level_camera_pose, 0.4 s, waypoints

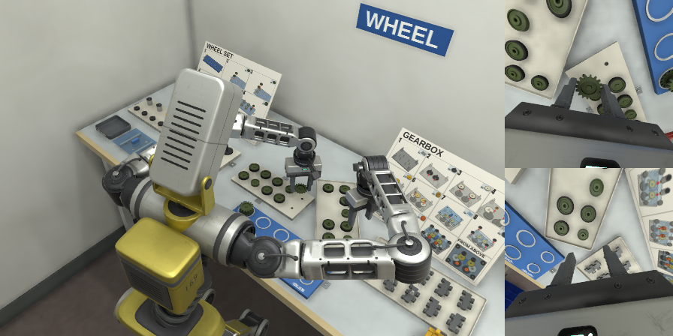R 323 925 774, 0 100 0, 92 0 40, 52. L 166 971 946, 1 100 0, -100 1 -9, 45. Base. Camera 1045, 0 68 73, 100 0 0
R581731443500600500592500540052 L542743486501600500400501491045 B500500500

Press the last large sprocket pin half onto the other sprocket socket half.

L506738470501600500400501499035
